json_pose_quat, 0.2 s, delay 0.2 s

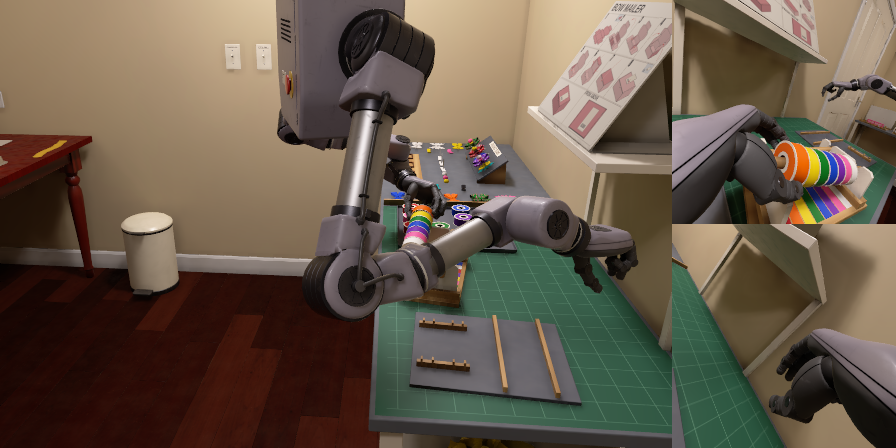R 410 -310 217, 42 0 -91, 88 25 41, 30, tips 15 24 124, 22 69 125, 5 69 126, -11 40 66, -27 38 59. L 299 262 130, -33 -77 -54, -82 52 -25, 53, tips 14 -12 124, 24 -80 126, 5 -81 125, -12 -42 56, -28 -40 51. Base. Camera -234 -1056 670, 20 90 -38, 98 -22 0
{"right": {"position": [0.410, -0.310, 0.217], "rotation": [0.171, 0.596, 0.773, 0.133], "gripper": 0.030, "thumb": [0.015, 0.024, 0.124], "index": [0.022, 0.069, 0.125], "middle": [0.005, 0.069, 0.126], "ring": [-0.011, 0.040, 0.066], "little": [-0.027, 0.038, 0.059]}, "left": {"position": [0.299, 0.262, 0.130], "rotation": [0.354, 0.368, -0.797, 0.323], "gripper": 0.053, "thumb": [0.014, -0.012, 0.124], "index": [0.024, -0.080, 0.126], "middle": [0.005, -0.081, 0.125], "ring": [-0.012, -0.042, 0.056], "little": [-0.028, -0.040, 0.051]}, "base": [0.000, 0.000, 0.000]}

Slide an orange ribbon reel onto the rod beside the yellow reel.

{"right": {"thumb": [0.015, 0.024, 0.125], "index": [0.023, 0.069, 0.125], "ring": [-0.012, 0.040, 0.065]}, "left": {"position": [0.304, 0.270, 0.131], "gripper": 0.058, "thumb": [0.014, -0.009, 0.124], "index": [0.024, -0.083, 0.126], "middle": [0.005, -0.084, 0.125], "ring": [-0.012, -0.043, 0.056], "little": [-0.027, -0.039, 0.052]}}
